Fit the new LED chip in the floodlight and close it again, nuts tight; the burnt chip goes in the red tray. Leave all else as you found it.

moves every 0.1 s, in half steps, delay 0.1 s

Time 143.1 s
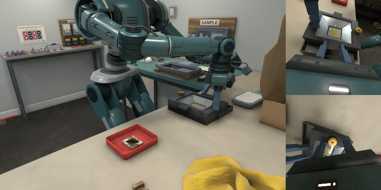C522 R559583416500600500479500402054e486521403 L560585446437557447435500576039e565555545

R500500500500378500500
R500500500500378500500
R500500500501380502500
R500500500501380502500
R500500500501378502500
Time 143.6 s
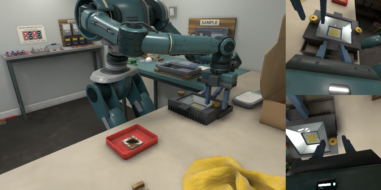C522 R559583416500600500578500437054e487519402 L560585446437557447435500576039e565555545

R500500500501378502500
R500502500501378502500
R500500500500380500500
R500500500500380500500
R499500498501378502500
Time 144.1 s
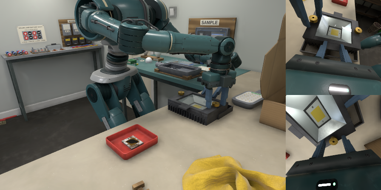C522 R559583417500600499591500542054e487517402 L560585446437557447435500576039e565555545

R500500500501378502460
R500500500501380502460
R500500500501388502460
R500500500501428502461
R500500500500472500500
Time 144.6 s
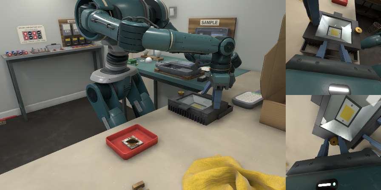C522 R559583417500600500509500600027e487515402 L560585446437557447435500576039e565555545

hold
hold
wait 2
R500500496500550500500
R500500496500600500500
R500500496499622498500
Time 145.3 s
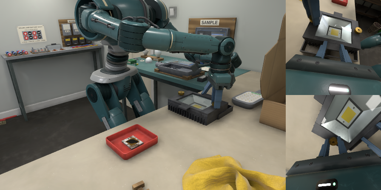C522 R559583417500600500516500599025e487515402 L560585446437557447435500576039e565555545

R500500496497624499500
R500500496497624499500
R500500496499624498500
R500500496499624498500
R500500496499624498500
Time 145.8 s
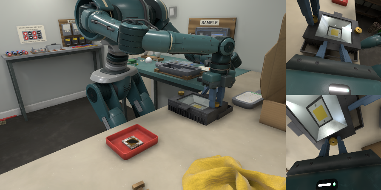C522 R559583417500600500595500531025e487517402 L560585446437557447435500576039e565555545

R500500496499624498500
R500500496497626499500
R500500496497626499500
R500500496499624498500
R500500496499624498500
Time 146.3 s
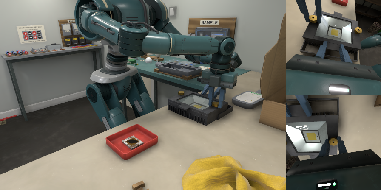C522 R559583417500600500570500429025e487519403 L560585446437557447435500576039e565555545

R500500496499624498500
R500500496497624499500
R500500496497624499500
R500500496497624499500
R500500496497624499500
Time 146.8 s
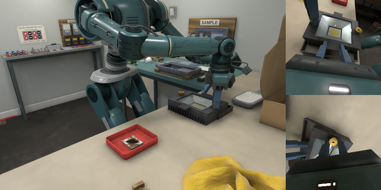C522 R559583417500600501467501405025e486522403 L560585446437557447435500576039e565555545

R500500496497622499500
R500500496497622499500
R500500496497624499500
R500500496500624500500
R500500496500622500500
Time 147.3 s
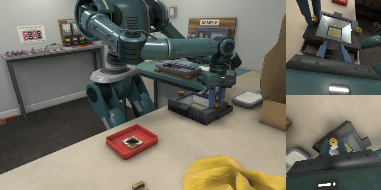C522 R559583417500600500401500487025e486525403 L560585446437557447435500576039e565555545

R500500496499624498500
R500500496497624499500
R500500496500608500510
R500498496500528500509
R500498496498442501500
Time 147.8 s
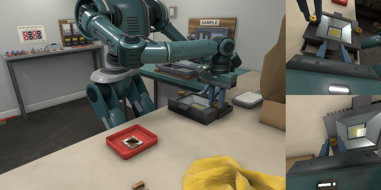C522 R559583417500600501441500581026e485528405 L560585446437557447435500576039e565555545

R499500498498396501500
R499500498500388500500
R500500500501388502500
R500500500501388502500
R500500500500388500500
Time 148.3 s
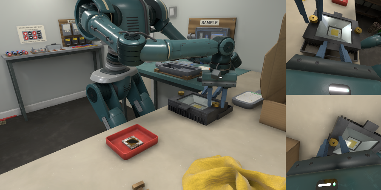C522 R559583416500600500401500515034e486525404 L560585446437557447435500576039e565555545

R500502500500388500500
R500502500501386502500
R500500500501386502500
R500500500500388500500
R500500500500388500500
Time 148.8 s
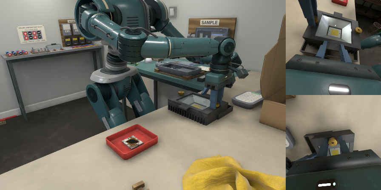C522 R559583416500600500437500423034e486522403 L560585446437557447435500576039e565555545

R500500500501388502500
R500500500501388502500
R500500500500386500500
R500500500500386500500
R500500500501388502500
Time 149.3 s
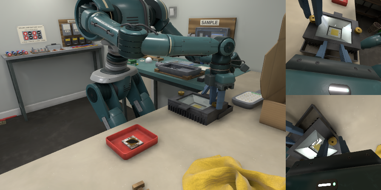C522 R559583416500600500534500406034e486520402 L560585446437557447435500576039e565555545

R500500500501388502500
R502500499501388502500
R500500500501388502500
R500500500501386502500
R500500500500386500500
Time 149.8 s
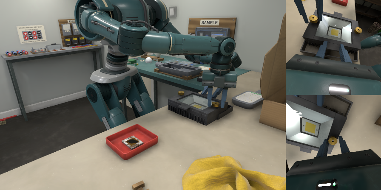C522 R559583416500600500598500480034e487518402 L560585446437557447435500576039e565555545

R500500500500388500500
R500500500501396502466
R500500500501434502500
R500500500500474500500
hold
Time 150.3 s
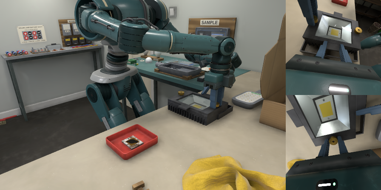C522 R559583417500600500577500564026e487516402 L560585446437557447435500576039e565555545

hold
hold
R496502497500548500500
R496502497500594500500
R496500497500612500500
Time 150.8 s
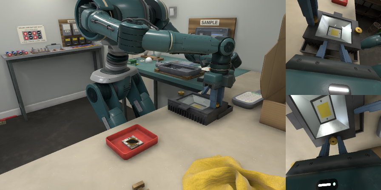C522 R559583417501600500587500548025e487516402 L560585446437557447435500576039e565555545

R498500496500614500500
R499500498500616500500
R499500498499616498500
R500500500499614498500
R502500499499612498500
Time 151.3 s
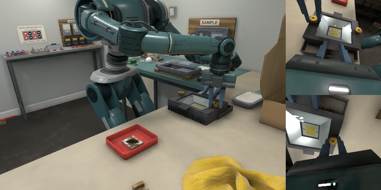C522 R559583416500600500586500450024e486518402 L560585446437557447435500576039e565555545

R504500498499614498500
R504500498499614498500
R505500497497612499500
R504500495497612499500
R504500495496614497500
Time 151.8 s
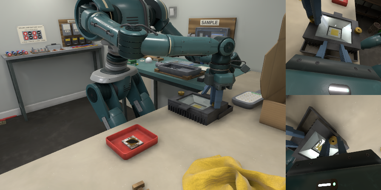C522 R558583417499600501502501400024e486520403 L560585446438557446435500576039e565555545

R504500494496614497500
R504500494496614497500
R503500492496614497500
R503500492497614499500
R502500490497614499500
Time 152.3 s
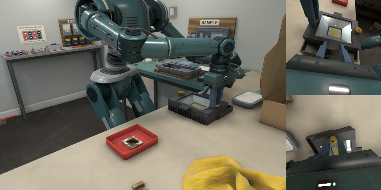C522 R559583418500600501415500447024e486523403 L560585446438557446435500576039e565555545

R502500490497614499500
R500500491497614499500
R500500491497616499500
R500500491498618501500
R500500496500618500500
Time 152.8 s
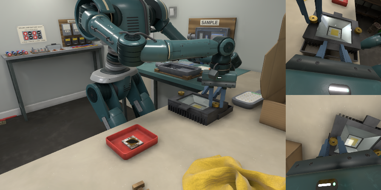C522 R559583416500600500410500544026e486526404 L560585446437557447435500576039e565555545

R502498499499610498500
R504498498499570498500
R504498498499528498500
hold
hold
